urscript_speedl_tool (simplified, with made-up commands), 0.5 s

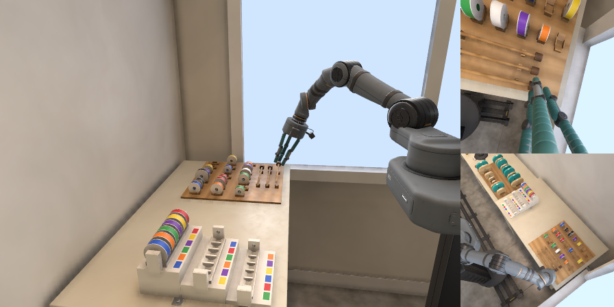R 213 509 1370, -37 93 7, -69 -33 64, 25. Base. Camera 556, -1 32 95, 100 3 0

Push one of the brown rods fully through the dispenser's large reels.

speedl(in_tool([0.165, 0.032, -0.058, 0.06, -0.04, -0.01]), a=5)
rq_move(220)
set_base([0.000, 0.000, 0.000])
